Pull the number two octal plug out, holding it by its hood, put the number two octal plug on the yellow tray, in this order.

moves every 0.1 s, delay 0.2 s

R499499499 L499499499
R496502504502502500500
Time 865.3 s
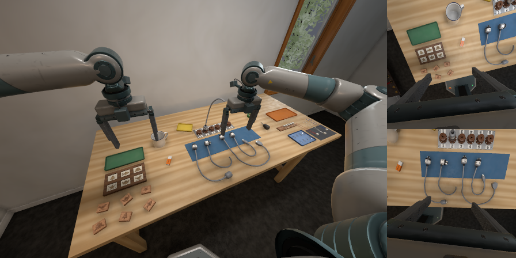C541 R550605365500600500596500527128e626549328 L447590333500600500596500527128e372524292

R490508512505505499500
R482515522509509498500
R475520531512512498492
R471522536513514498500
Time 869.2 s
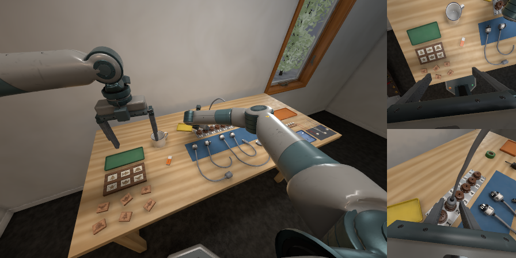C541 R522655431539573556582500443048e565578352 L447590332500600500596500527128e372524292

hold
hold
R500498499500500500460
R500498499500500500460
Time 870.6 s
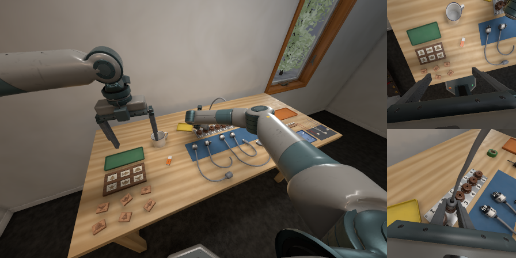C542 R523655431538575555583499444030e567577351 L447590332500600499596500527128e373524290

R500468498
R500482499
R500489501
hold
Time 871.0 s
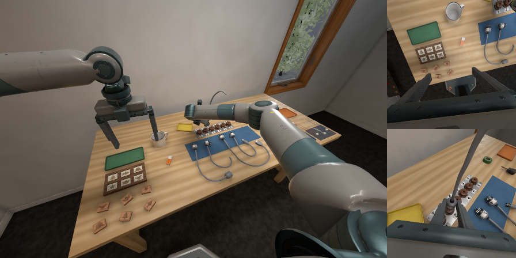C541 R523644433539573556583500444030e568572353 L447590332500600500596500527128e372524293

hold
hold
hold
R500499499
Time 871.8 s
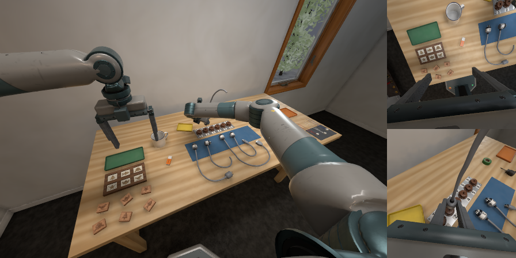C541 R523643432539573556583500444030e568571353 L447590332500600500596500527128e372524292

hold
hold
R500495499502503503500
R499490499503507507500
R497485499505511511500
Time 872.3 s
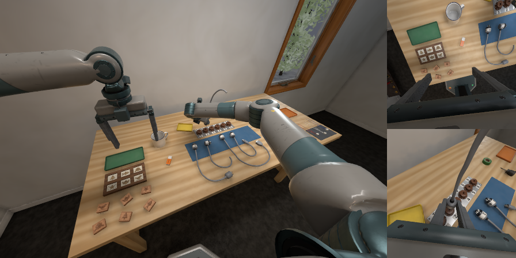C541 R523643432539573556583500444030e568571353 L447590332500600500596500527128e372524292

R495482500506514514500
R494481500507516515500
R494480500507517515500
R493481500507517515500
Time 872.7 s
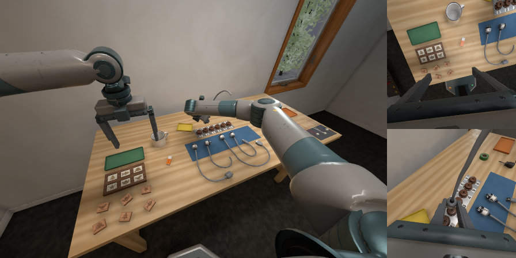C541 R521638433536575556573515433030e569570353 L447590332500600500596500527128e372524292

R492482500507516515500
R492482500507516515500
R491482501507516515500
R490483501507516515500
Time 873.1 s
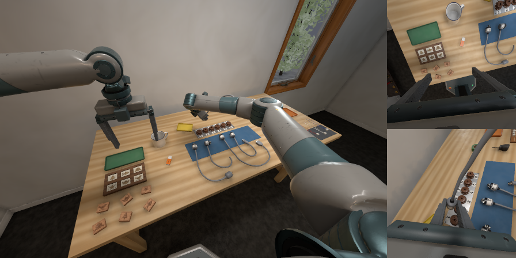C541 R519632433533577555553533422030e570570353 L447590332500600500596500527128e373524292

R488484501507516515500
R487485502507516515500
R486486502507516515500
R485488502507516515500
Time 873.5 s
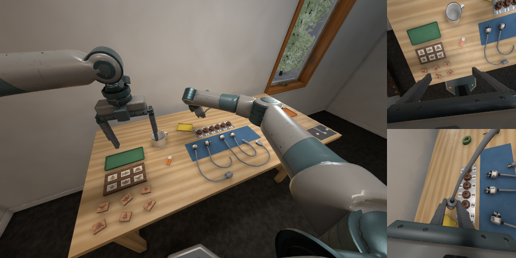C541 R515626434530578555528548417030e568570353 L447590332500600500596500527128e372524292

R484488502507517515500
R484490502507517515500
R482492503507516515500
R482495503507516515500
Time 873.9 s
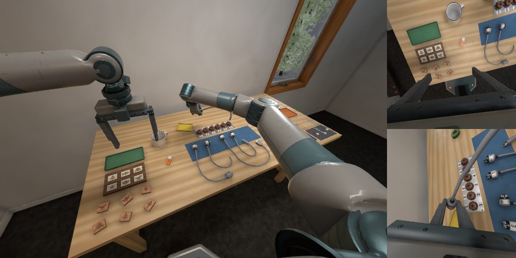C541 R510622435526579556501557418030e564571353 L447590332500600500596500527128e372524292

R481496503507516515500
R481498503508516515500
R482501503508516515500
R482503503507516515500
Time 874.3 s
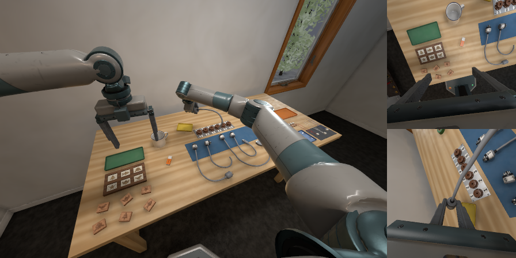C541 R503621437523579557473561426030e559573353 L447590332500600500596500527128e373524292

R482505502507516515500
R483507502507516515500
R483509502507516515500e485509497
R485511502507516515500e486506498
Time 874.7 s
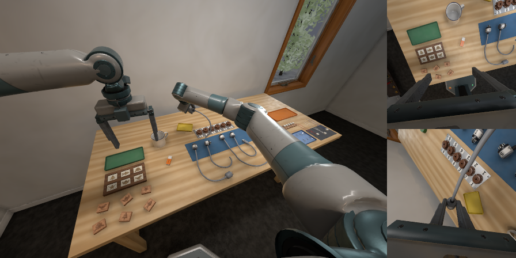C541 R496623438520578560447560440030e554577353 L447590332500600500596500527128e373524292

R486512502507516515500e487505498
R487513502507516515500e488504498
R488514502507516515500e490502498
R489515501507516516500e490502499
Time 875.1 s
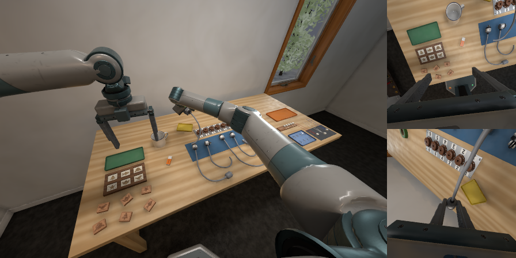C541 R491627439518576562426552458030e550579352 L447590332500600500596500527128e373524292

R490515500507516516500e488506499
R491516500507516515500e488506498
R492516501507516515500e488506498
R493516501507516515500e489503498
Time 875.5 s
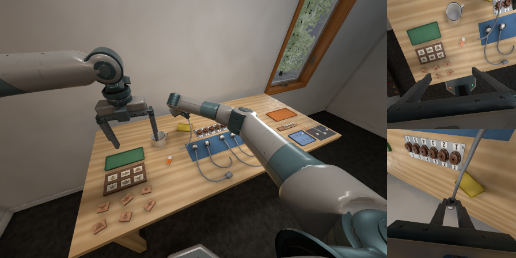C541 R487633440517574565411539479030e548581351 L447590332500600500596500527128e373524292

R493517500507516516500e489500499
R494517500507516516500e488500499
R495517500506516515500e486502498
R496515500506515514500e486503498
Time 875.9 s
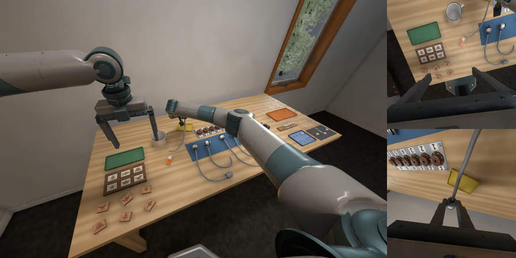C541 R484640441517571568403522501030e545581351 L447590332500600500596500527128e373524292

R497513500505513512500e487506497
R497510499504509509500e490505497
R499507499503507507500e492504498
R500503499e494501499
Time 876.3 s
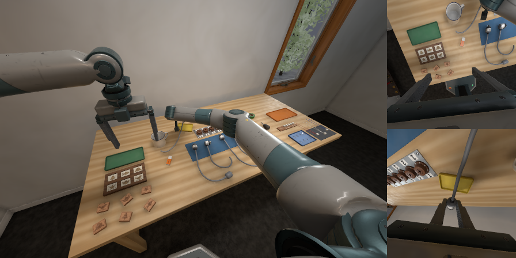C541 R482646441518569570402505519030e542582350 L447590332500600500596500527128e373524292

hold
hold
hold
hold
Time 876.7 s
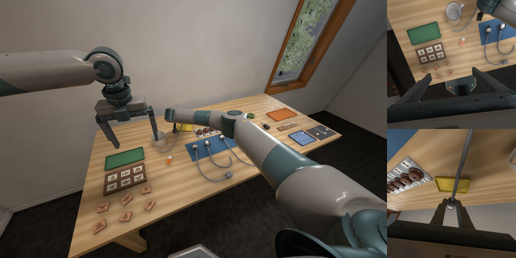C541 R482647441518568571403500524030e541582350 L447590332500600500596500527128e373524292

hold
hold
hold
R501501499
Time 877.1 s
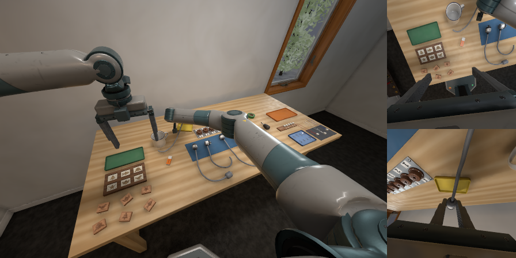C541 R482647441518568571403500524030e541582350 L447590332500600500596500527128e373524292

R502510500
R503520500e492508496
R503528500e488508496
R502529500500500501500e488509495
R501524499
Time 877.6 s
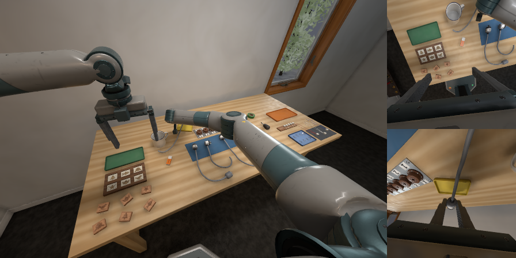C541 R482652442518568571403501524030e540584350 L447590332500600500596500527128e373524292

R501518499
R501512499
R501507499
hold
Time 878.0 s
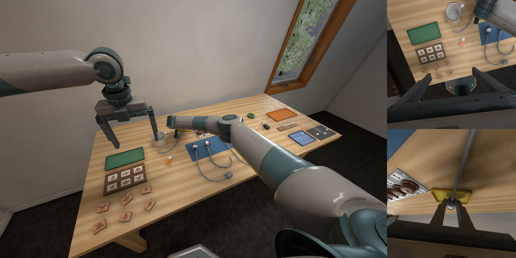C541 R482661442517568571403500524030e537587348 L447590332500600500596500527128e373524292

hold
R501501498500500500513
hold
hold
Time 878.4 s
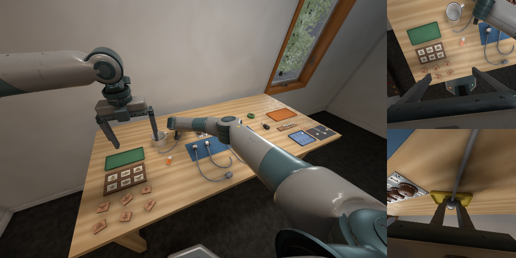C541 R483662442517568571403500524036e537588348 L447590332500600500596500527128e373524292

hold
R501497499
R500491498
R500483496500500500507
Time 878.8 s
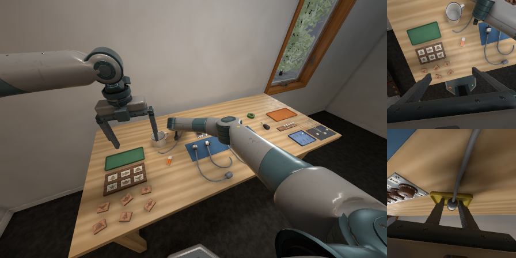C541 R483663442518568571403500524043e537588348 L447590332500600500596500527128e373524292

R499470493
R499460490500500500538
R498454486
R497455482500501500513
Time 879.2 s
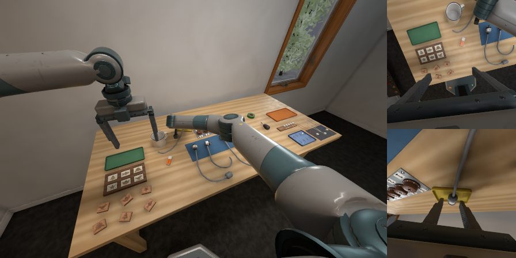C541 R482654440517568571403500524080e541583350 L447590332500600500596500527128e373524292

R497461482
R497469484
R498481489
hold
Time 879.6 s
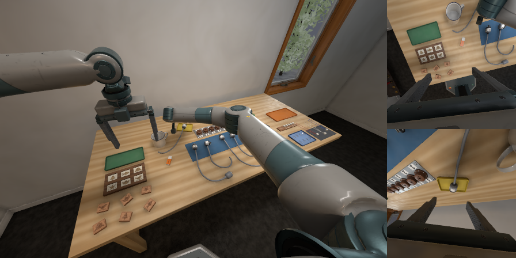C541 R481640435518568571403500525093e545576352 L447590332500600500596500527128e373524292

hold
hold
hold
hold
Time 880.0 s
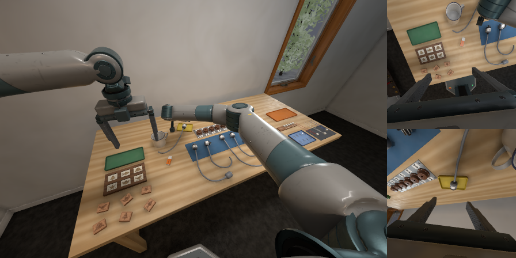C541 R480638433518568571403500525093e545575352 L447590332500600500596500527128e373524292

hold
hold
hold
hold
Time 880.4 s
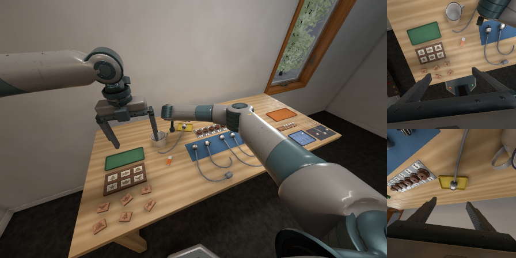C541 R480638433518568571403500525093e545575352 L447590332500600500596500527128e373524292

hold
hold
hold
hold
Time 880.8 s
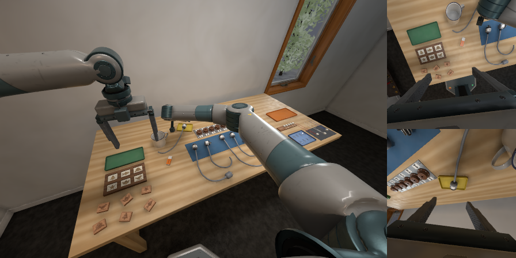C541 R480638433518568571403500525093e545575352 L447590332500600500596500527128e373524292

done
